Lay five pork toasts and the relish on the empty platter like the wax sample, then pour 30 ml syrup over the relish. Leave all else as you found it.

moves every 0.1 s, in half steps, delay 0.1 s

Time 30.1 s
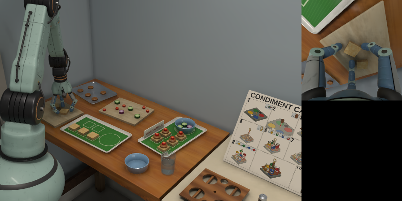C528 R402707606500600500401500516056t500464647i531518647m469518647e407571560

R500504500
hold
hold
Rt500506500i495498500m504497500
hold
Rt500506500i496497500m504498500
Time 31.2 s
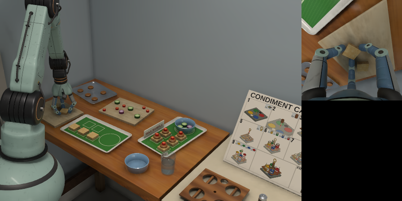C528 R402709606500600501401500516041t500474647i525514647m474515647e407571561

Rt500508497i490494496m510494496
Rt500509497i488493495m512493496
R500492500
R502478500i488495496m511496496
R513466493500506500500
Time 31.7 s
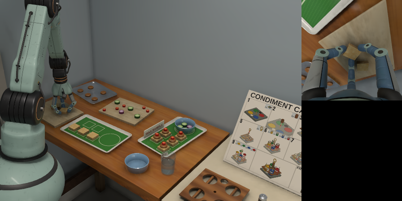C528 R402707606500600501401500516036t500477646i524512646m476513646e407571561

R536462478498514500500i489496496
R557468464498522500500
R570480456500530500500
R574492454500532500500
R576498454500534498500
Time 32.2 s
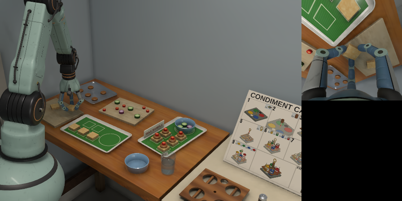C528 R415700598499600501406499535036t500477646i524512646m476513646e411565551

R576502454500532498500
R574506454498528500500
R562510461498522500500
R542514476500514498500
R523512488500508498500i488496496m511497496
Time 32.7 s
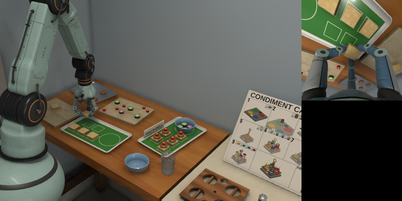C528 R434701587499600501418499557036t500477646i524512646m476513646e418564545

R510506495
R502502498
hold
hold
R500512498
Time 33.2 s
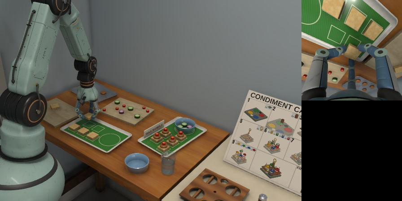C528 R436702586500600500419500559036t500477646i524513646m476513646e419564545

R500524496
R499532494
R500532496
R500528498t500505498i487497495m512497495
R500520498
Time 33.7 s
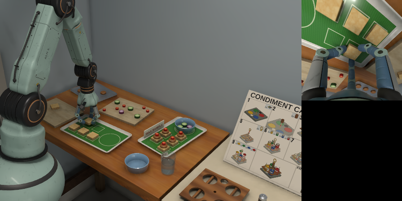C528 R436709585500600500419500559036t500477646i523513646m476514646e421568550

R500510500
R500504500
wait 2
Rt500503499i491497497m509498497
Rt500501499i497499499m503499499
R500500500t500499500i501501500m499500500
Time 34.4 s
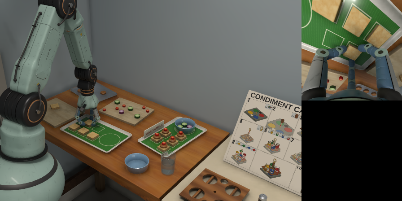C528 R436711585500600500419500559037t500477646i523513646m475514646e423569552

Rt500497500i503502500m498502500
Rt500495500i504502500m496503500
Rt500491500i506503500m494504500
Rt500492501i504503501m495503501
Rm499501501
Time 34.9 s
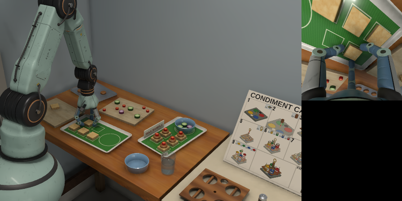C528 R436711585500600500419500559050t500469646i529516646m470517646e422569552

R500498500
R500482500m502499500
R496464502500502500500
R481444512500508500500
R463434526500516500500
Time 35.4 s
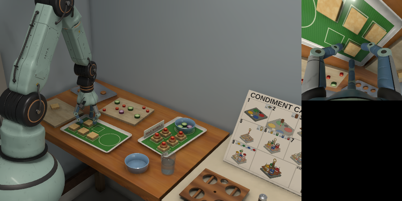C528 R435706585500600500420500560053t500466646i530518647m470517647e421567549

R440444544500524500500
R421462557500528500500
R412480564498532500500
R410490566500534502500
R410498566500534502500
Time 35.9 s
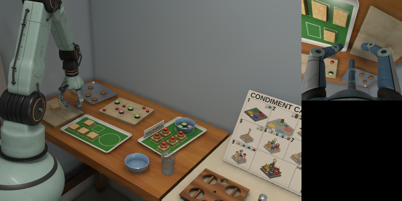C528 R416695599501600500438501578053t500466646i530518647m470517647e411562545

R410502564500532502500
R412506564500528502500
R420510559502524502500
R438514545502518502500
R459516528500510502500
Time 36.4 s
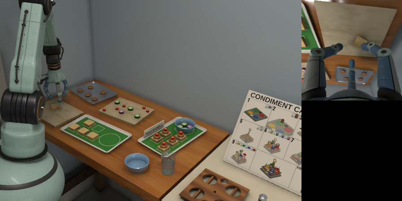C528 R393696615501600500460501592053t500466646i530518647m470517647e403568556

R481512514500504502500
R494504505
hold
hold
R500514500500498500500t500498500i501500500m499501500
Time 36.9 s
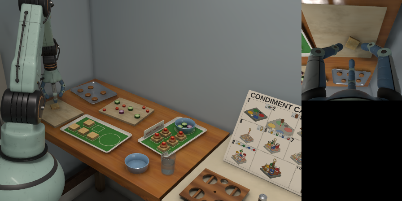C528 R389697618500600500463500593053t500466646i530518647m470517647e401570560

R500528500500494500500
R500540500500492500500
R500544500502492500500
R500538500m499500500
R500526500
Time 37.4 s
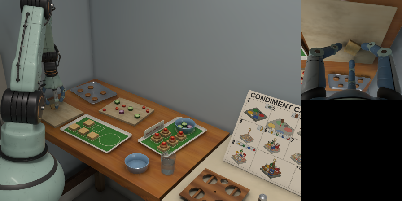C528 R389706618500600500458500591055t500464646i531518647m469518647e400574565

R500512500
hold
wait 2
Rt500505500i495497500m504498500
hold
Rt500505500i495497500m504498500
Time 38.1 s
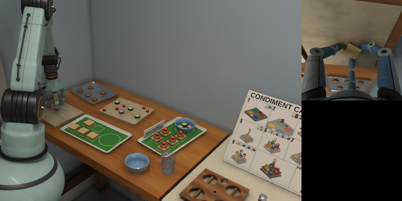C528 R389709618500600501458500591051t500467646i529516647m470517647e400576567

Rt500505500i495497500m504498500
Rt500505500i495497500m504498500
Rt500505500i499500499m501500500
Rt500505500
Rt500502499i494497498m505497498
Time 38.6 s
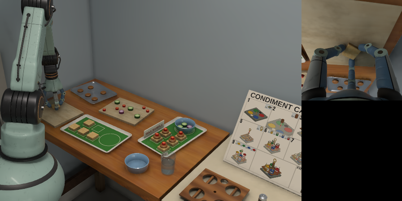C528 R389709618500600501458500591042t500473647i525514647m473515647e400576567

Rt500504498i489494497m509494497
Rt500506497i486492495m513493495
R502492500t500507497i488494496
R502476498i489495496m512495496
R519466486498496500500
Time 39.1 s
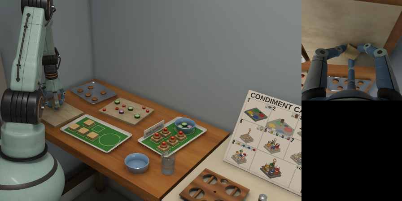C528 R389708618500600501458500591037t500476646i523512646m474513646e400575567

R545464469500490500500
R567472453500486500500
R581480443500482500500
R586490439498478500500
R586496439498476500500
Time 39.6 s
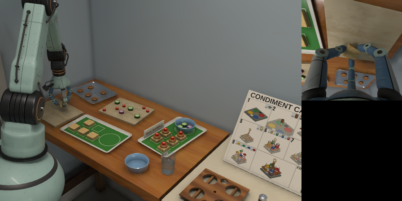C528 R403700608500600501449499586036t500476646i523512646m475514646e406568556

R588498438500474498500
R588500438500472498500
R586500439498474498500
R588502438498476498500
R588504438500478498500
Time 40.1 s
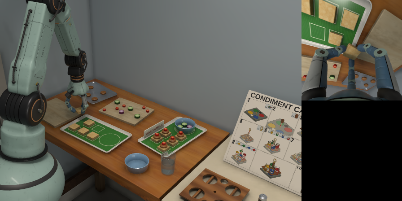C528 R426699592499600501430499572036t500476646i523512646m475514646e415564546

R582508441500482498500
R569510452498486498500
R549514467498490498500
R528512481
Ri488495495m510494496
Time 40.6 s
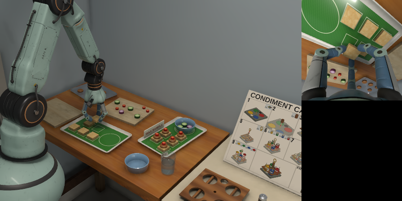C528 R446702578499600501420499560036t500476646i523512646m475514646e422564542

hold
hold
R500512500500498500500
R498524498500496500500
R498532498
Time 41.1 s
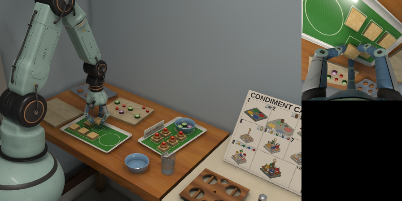C528 R447704577500600500419500559036t500476646i522512646m474513646e424565544

R498534498500498500500
R500528500
R500520500
R500510500
hold
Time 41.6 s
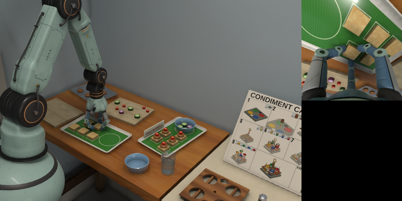C528 R447711577500600500418500558036t500476646i522512646m474513646e427569548

Rt500506498i490494496m511496497
hold
Rt500505499i492496497m508497498
Rt500502499i497499499m503499499
Rt500499500i501501500m499500500
Rt500497500i502502500m497501500
Rt500495500i504503500m496502500
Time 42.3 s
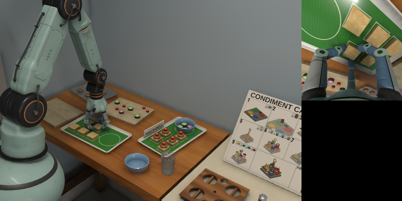C528 R447711577500600500418500558038t500475646i523512646m473513646e427569548

Rt500491500i508506500m493505500
Rm495505500
Ri504503500m499503500
R500498500
R500484500t500499500
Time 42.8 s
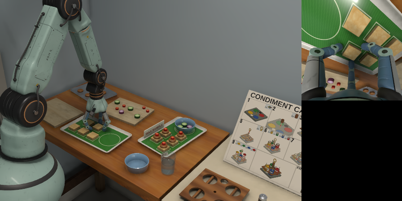C528 R447711577500600500418500558056t500465646i531518646m467518646e427569548

R500468500
R500462500
R500462500
R500476500
hold
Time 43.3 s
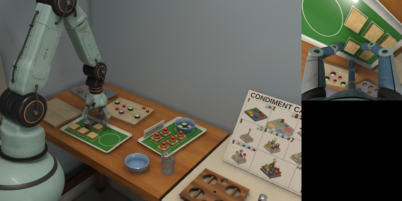C528 R447704577500600500418500558056t500464646i531518646m468518646e423564543

hold
Rt500499501
Rt500493503i506503502m495503502
Rt500481504i519511504m482510504
Rt500467502i528516502m469518502
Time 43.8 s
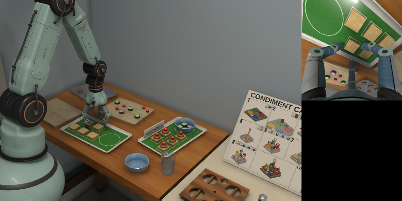C528 R447703577500600500418500558059t500462647i532518647m467519647e423564542

Rt500465499i530517499m468519498
Rt500474496i523514496m477513496
Rt500486497
Rt500494498i506504498
hold
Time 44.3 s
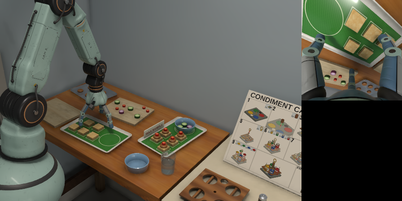C528 R447703577500600500418500558142t500419647i569540647m430540647e423564542

hold
R497492514t500506500i494496500m505497500
R493486533t500513500i489493500m510494500
R486486558500502500500t500512500i490494500m510495500
R482490580500504500500t500509500i490494500m509495500
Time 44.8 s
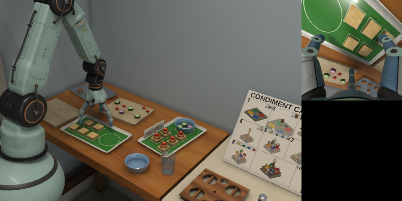C528 R446701580500600500418500558135t500424647i565537647m434538647e422564542

R480494595500504500500t500506500i490494500m509495500
R478496601500506500500t500505500i490494500m509495500
R478498601502506500500t500505500i490494500m509495500
R478500601502506500500t500507500i490494500m509495500
R478500601502506500500t500508500i490494500m509495500
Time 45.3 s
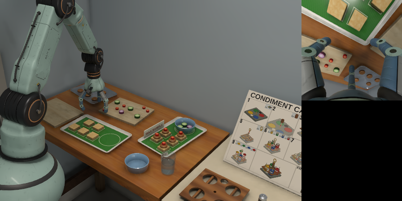C528 R440700607501600500421501562101t500437647i548527647m450529647e421571556

R479500603502508502500t500508500i490494497m509494500
R479500603502508502500t500508500i489494493m510494497
R478500601502506500500t500508499i490494489m510494493
R478500601502506500500t500508500i489494489m510494489
R478500601500508500500t500511495i496498494m511494489
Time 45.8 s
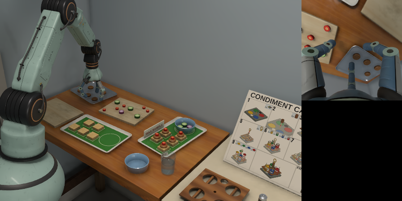C528 R434699632500600500425500566071t500449647i532518640m464521644e419580568

R478500601502508500500t500512492i497498497
R479502603502506500500t500512489i497499499m503498496
R478502601502506500500t500512491m502499499
R478504599502506500500t500505498i497498498m502499498
R480506597502504500500t500497502i499499500m501499500
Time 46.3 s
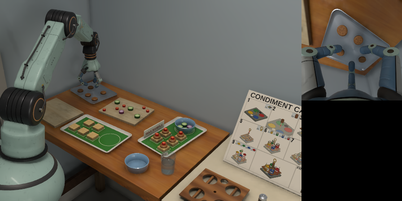C528 R428700660500600499430501571046t500467636i525515633m474515633e416598583

R483508590502504500500t500499498
R487512568t500502496
R492514541t500505497
R496508521t500501500i498499499m503499499
Rt500502499i495497497m506497497
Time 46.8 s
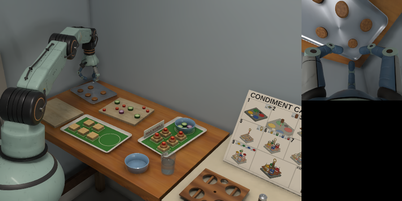C528 R424702680500600499432501573042t500470633i524514633m475514633e412626595

R500500502t500501500i501500500m500501500
Rm498501501
R500504500i503502501
R500516496
R499530492
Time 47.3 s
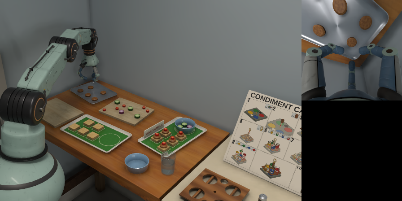C528 R424703681500600500432500573040t500471633i524514633m476514632e412628596

R499546492
R497556492500502502500
R497548494
R500532498
R502516500
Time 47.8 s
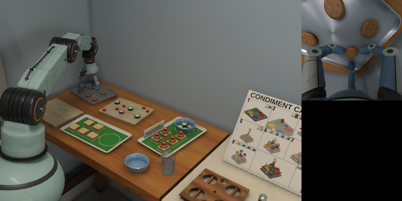C528 R423714679500600500432500574041t500471633i525514633m476514633e412629596

hold
hold
R500500500t500506500i496498500m504498500
R500496500
R500494500i496498500m504498500
Rt500503500i496498500m504498500
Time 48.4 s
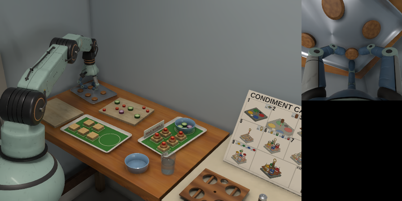C528 R423715679500600500432500574034t500476632i522513632m478513632e412629596

Ri496498500m504498500
Rt500502500i496497500m504497500
Rt500499499i499499499m501499499
Rt500501498i496498497m503498497
Rt500503498i495497497m505498497
R500498500t500502499i497498498m503499498
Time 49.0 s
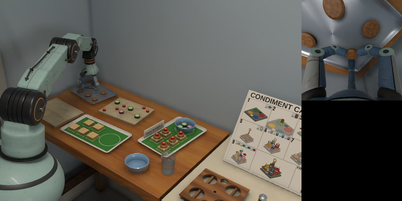C528 R423715679500600500432500574027t500478632i518511632m482510632e412629596

R500486500
R500468496t500502499i497498499m503498499
R499448476t500504498i495497498m505497498
R499440450500502500500t500505498i494497497
R498450424500504500500i494496497m506496497
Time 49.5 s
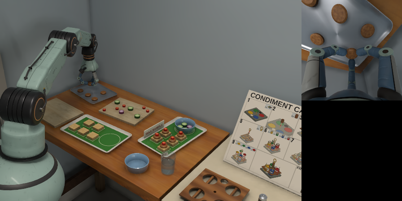C528 R423706675500600500432500574026t500478632i518510632m483510632e413621594

R496466406500504500500
R495480398498504500500
R497490394498506500500
R497496392498506500500
R495500394498506500500
